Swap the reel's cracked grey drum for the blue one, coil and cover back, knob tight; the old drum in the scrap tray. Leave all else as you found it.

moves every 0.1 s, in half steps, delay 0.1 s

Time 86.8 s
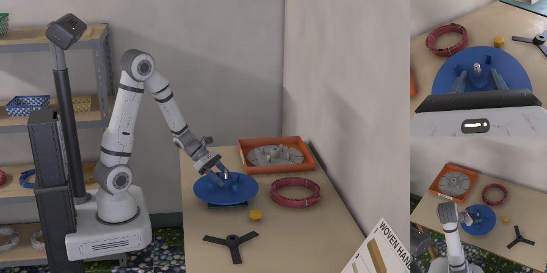C524 R515734677568560458448499415054e440616676

R506432502
R520414505500498500500
R552418515500494500500
R585440524500490500497
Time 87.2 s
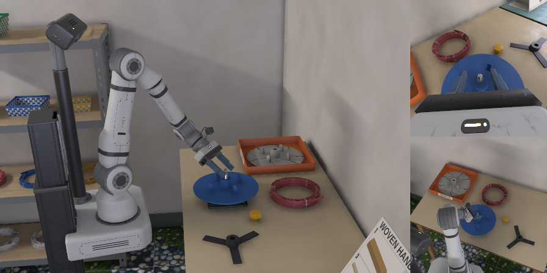C524 R517722678568560459449500414054e431613669

R607466531500490500500
R613484533500488500500
R615498533500488500500
R617508533500488498500
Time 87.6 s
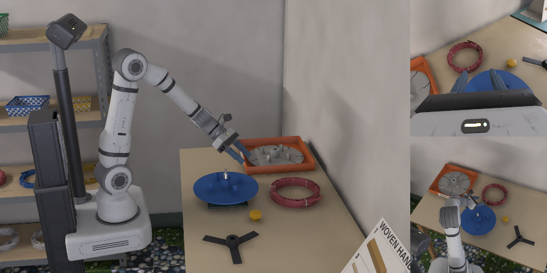C524 R537713684571561464455499411051e437614670

R615518535500488498500
R613524535500488498500
R611532533502488498500
R609540533502488500500
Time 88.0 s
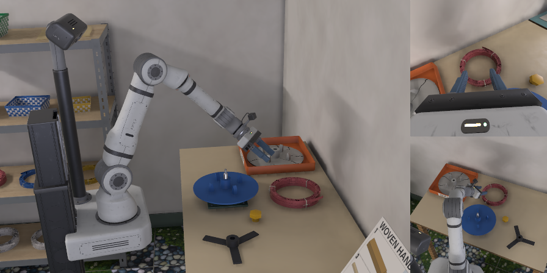C524 R560716690573561469462499408051e453621676

R605550531500488500500
R597560531500488498500
R577570524500490498500
R552572517
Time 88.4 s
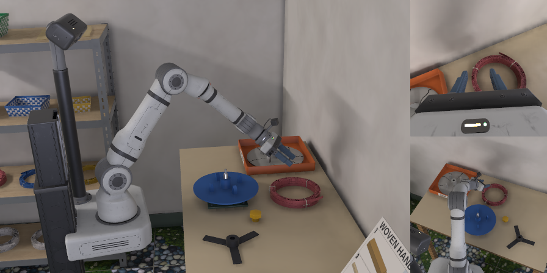C524 R582726696576561475469500405051e470632681

R526556509500496500500
R508534506
R498512500
R498506500
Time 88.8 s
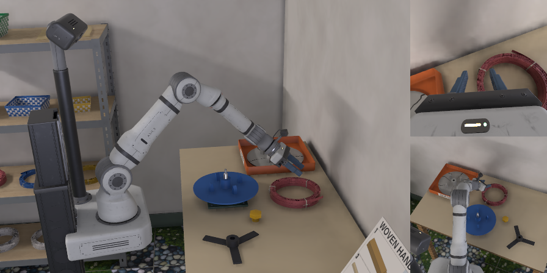C524 R589737699576561478472500404051e479640684

R500502500
hold
R498500500
R498512498
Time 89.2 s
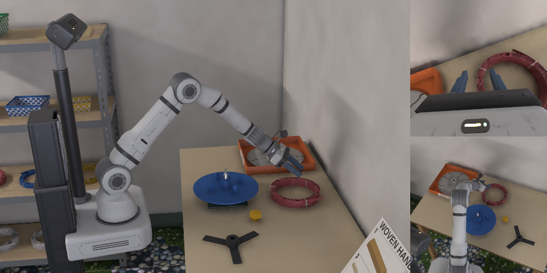C524 R589737699576560478472500404051e479641684

R498526498500500500491
R498542498
R498546500
R500538500
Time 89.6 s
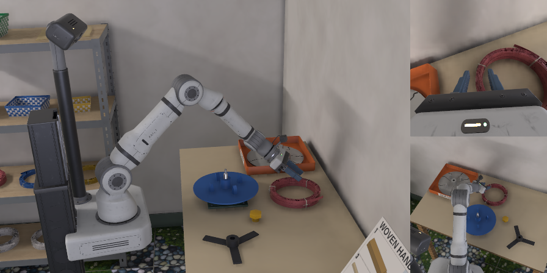C524 R589744698576561478472500404042e481643685

R500522500
hold
hold
hold
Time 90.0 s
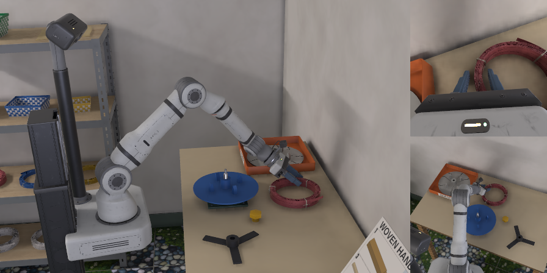C524 R589748698576560478472500404042e483646686

R500500500500500500460
R500500500500500500460
R500500500500500500460
R500498500500500500465
hold
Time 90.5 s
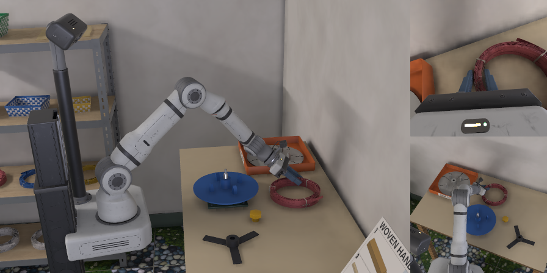C524 R589748698576561478472500404026e484646686

hold
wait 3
R500484500
R498464500
R488432498
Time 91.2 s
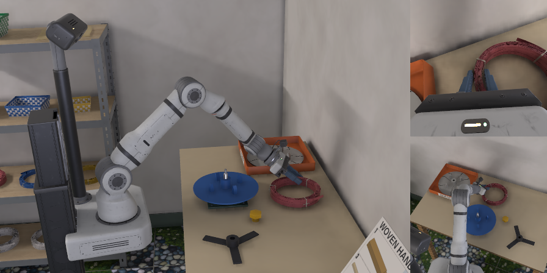C524 R589746698576561478472500404026e483645686

R474410499
R456402499
R440408500
R424418500500498500500
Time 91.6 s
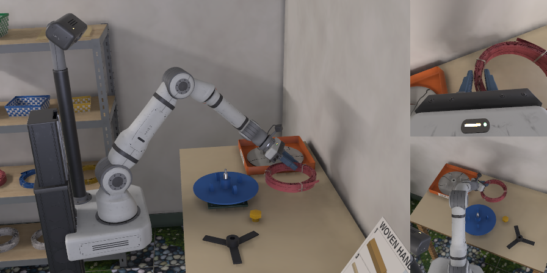C524 R582729698577560478472500404026e474635683

R412428500
R404442501
R398452501
R394464499
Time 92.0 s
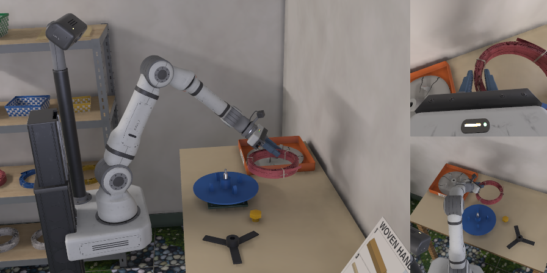C524 R564715699577560479473500404026e456623678

R390474499
R388486501
R388498501
R390516499
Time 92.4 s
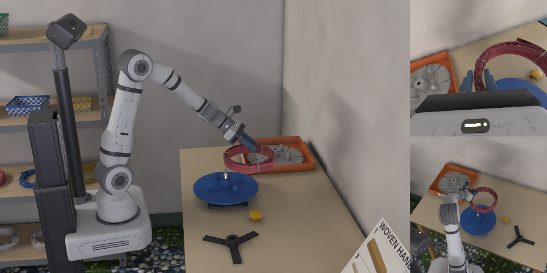C524 R542710699577560479473500404026e439615672

R398536499
R422554500
R450564501
R478552501
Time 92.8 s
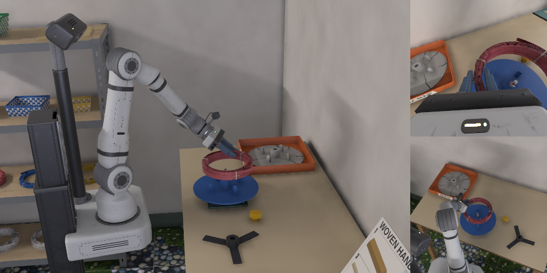C524 R523717699577560479473501404026e430613670

R492530500
R498512500
hold
hold
